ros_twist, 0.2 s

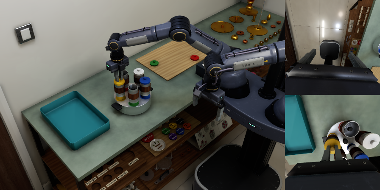R 490 -569 1008, 0 0 -100, -100 3 0, 14. L 445 -33 1129, 0 0 -100, 0 -100 0, 110. Base. Camera 1230 483 2011, -49 -57 -66, -75 66 -2

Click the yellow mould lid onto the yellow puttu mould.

right_twist: {linear: {x: 0.000, y: 0.000, z: -0.030}, angular: {x: 0.01, y: -0.01, z: 0.00}}
right_gripper: {position: 0.028}
left_twist: {linear: {x: -0.001, y: 0.002, z: 0.001}, angular: {x: 0.00, y: 0.00, z: 0.00}}
left_gripper: {position: 0.110}
cmd_vel: {linear: {x: 0.000, y: 0.000}, angular: {z: 0.00}}
